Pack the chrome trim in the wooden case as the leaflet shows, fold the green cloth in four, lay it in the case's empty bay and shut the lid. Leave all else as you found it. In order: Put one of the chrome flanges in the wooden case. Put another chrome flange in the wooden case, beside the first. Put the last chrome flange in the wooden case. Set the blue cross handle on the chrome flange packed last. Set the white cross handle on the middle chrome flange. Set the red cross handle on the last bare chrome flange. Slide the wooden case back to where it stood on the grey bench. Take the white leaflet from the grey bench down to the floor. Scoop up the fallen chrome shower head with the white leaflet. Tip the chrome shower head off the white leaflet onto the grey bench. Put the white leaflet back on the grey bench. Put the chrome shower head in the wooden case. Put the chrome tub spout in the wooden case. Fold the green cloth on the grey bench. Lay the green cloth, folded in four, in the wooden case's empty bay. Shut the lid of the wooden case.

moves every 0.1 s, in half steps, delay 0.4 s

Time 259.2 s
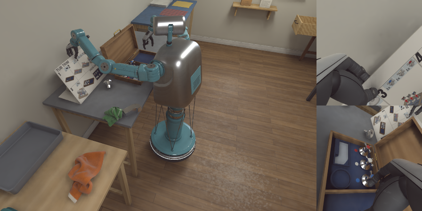C543 R484700652512599507415514450040t515509625i515584625m507544574e558677689 L350684573501600500594499465000t517456621i520444625m504444624e422671528

L492506503
L496504501t501484493i500516493
hold
hold
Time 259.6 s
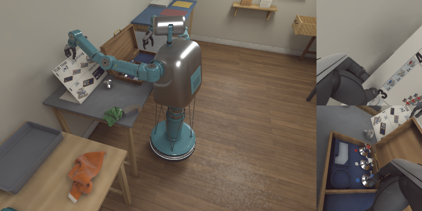C543 R484700652512599507415514450040t515509625i515584625m507544574e558677689 L345686575501600499594499465000t517456621i520444625m504444624e424666532

L500498500500500500500
hold
hold
hold
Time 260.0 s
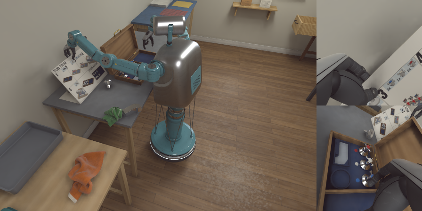C543 R485700652512599507415514450040t515509625i515584625m507544574e558677689 L345686575501600499594499465000t517456621i522444625m504444624e424665533

L500498500500500500500
hold
hold
hold
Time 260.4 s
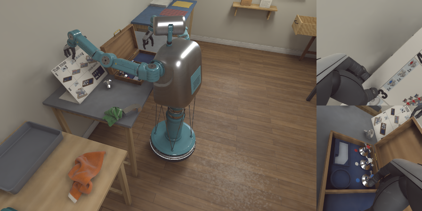C543 R484700652512599507415514450040t515509625i515584625m507544574e558677689 L345686575502600499594498465000t517456621i522444625m504444625e424664533

hold
L500502500t500490496i499509496m500504498
Lt500499500i500501500m500501500
Lt500501500i500499500m500499500
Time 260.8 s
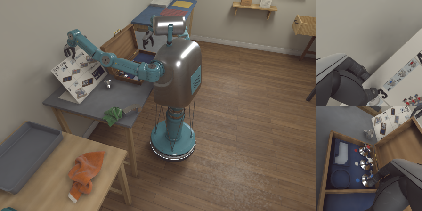C543 R484700652512599507415514450040t515509625i515584625m507544574e558677689 L345686575502600499594498465000t517456621i522444625m504443625e424664533

Lt500502500i500499500m500499500
Lt500503500i500499499m500498499
Lt500503500i500498499m500498499
Lt499512502i500492500m500492500
Lt499518502i500485500m500487500
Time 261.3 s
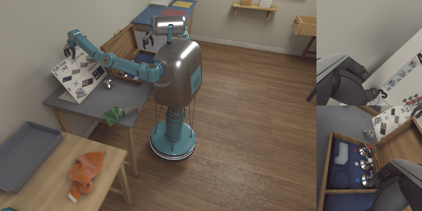C543 R484700652512599507415514450040t515509625i515584625m507544574e558677689 L345686575502600499594498465000t517457621i522441625m504442625e424664533

Lt499518502i499483500m500485500
Lt499512501i499491500m500491500
Li499499501m500497501
Lt500503501
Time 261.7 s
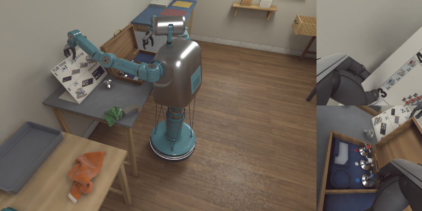C543 R484700652512599507415514450040t515509625i515584625m507544574e558677689 L345686575502600499594498465014t516464622i522435625m504436625e424665533

L498494501501500502500i500502500
L498480501t500501500m500501500
L500458500501500502500
L509436498501498502500
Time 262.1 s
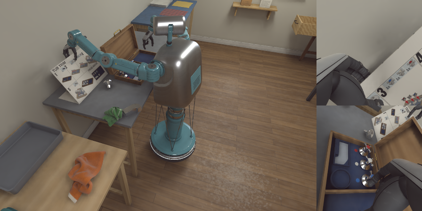C543 R484700652512599507415514450040t515509625i515584625m507544574e558677689 L345686575502600499594498465040t515479624i521424625m504425625e424665533

L519440496501494502500
L531470491502492499500
L538500487503490498500
L542510486504490499500
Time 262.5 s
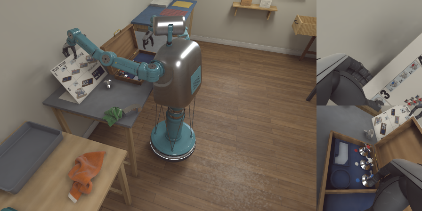C543 R484700652512599507415514450040t515509625i515584625m507544574e558677689 L345680575501600500594499466040t515481624i521426625m504426626e425658534

L545510486504490499500
L559518485505486496500
L579530478508480497500
L591544474510478497500
